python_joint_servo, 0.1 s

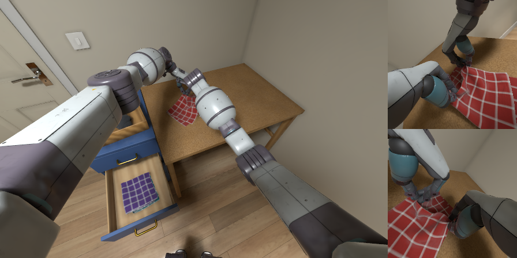R joints 60 2 -37 72 -6 -89 60, 862 -2 883, 0 0 -100, 88 -48 0, 0, tips 22 51 151, 30 69 154, 6 67 152. L joints 91 10 -84 19 119 -68 -81, 933 107 896, 0 0 -100, -20 98 0, 0, tips 21 -53 151, 30 -69 154, 6 -66 153. Torso joints 525. Base. Head 3 52. Camera 156 5 1493, 62 4 -78, 6 -100 0
right.servo_j([1.045, 0.029, -0.641, 1.251, -0.108, -1.550, 1.042])
right.gripper.move(0.000)
right.move_thumb(0.022, 0.051, 0.151)
right.move_index(0.030, 0.069, 0.154)
right.move_middle(0.006, 0.067, 0.152)
left.servo_j([1.596, 0.175, -1.459, 0.338, 2.074, -1.179, -1.406])
left.gripper.move(0.000)
left.move_thumb(0.021, -0.053, 0.151)
left.move_index(0.030, -0.069, 0.154)
left.move_middle(0.006, -0.066, 0.153)
torso.move(0.525)
base.move(0.000, 0.000, 0.000)
head.move(0.060, 0.901)

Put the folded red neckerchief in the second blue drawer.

right.servo_j([1.037, 0.018, -0.641, 1.248, -0.140, -1.577, 1.087])
right.move_thumb(0.025, 0.070, 0.143)
right.move_index(0.029, 0.054, 0.148)
right.move_middle(0.006, 0.064, 0.151)
left.servo_j([1.596, 0.176, -1.459, 0.340, 2.074, -1.178, -1.406])
left.move_thumb(0.024, -0.072, 0.144)
left.move_index(0.029, -0.054, 0.148)
left.move_middle(0.007, -0.061, 0.150)
